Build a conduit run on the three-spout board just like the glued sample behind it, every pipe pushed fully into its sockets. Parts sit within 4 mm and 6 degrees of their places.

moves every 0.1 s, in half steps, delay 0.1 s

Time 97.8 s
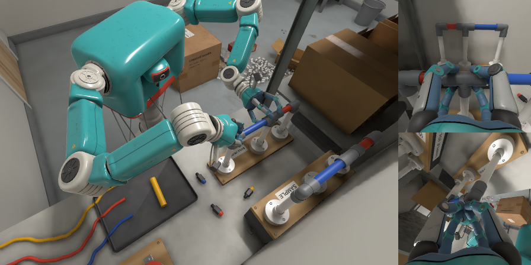C555 R529621333559571539446500584007t500490623i510500623m500510623r490500623e435619299 L561628354555499417442428462033t500522621i522500622m500476621r475500621e549600462

Ri506500502 Li462491472r541491469
Ri504500501 Li462491472r541491469
Ri503500501 Li462491472r541491469
R498496501t500495500i507500500m500505500r495500500 Lt500483492i470493482m500533479r534496479
R497492499t500486500i517500499m500514500r487500500 Lt500495498i490497497m500511496r511497497
R497486499t500483500i523500498m500517500r483500500 L497502503t500501500i501500500m500499500r499500500
R493478498i522500497 Lt500502500i501500500m500499500r498500500
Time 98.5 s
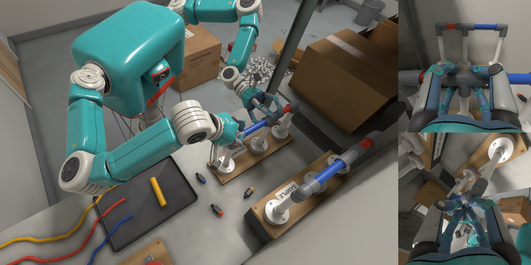C555 R528619333559571539446500584022t500482623i521500624m500517623r483500623e436618299 L560628354555499417442428462036t500523622i523500623m500474622r474500622e549600462

R489468497i514500498e496478499 Lt500502500i502500500m500498500r498500500
R479452500501500504500i499500500 L494500506t500503500i504500500m500497500r497500500
R470440503504500505500i492500501 L490500514t500513500i514500500m500488500r488500500
R464436505504502507500 L483500524t500515501i516500500m500486501
R462442506505502509500 L475498535501500497500t500513501m500491501r492500501
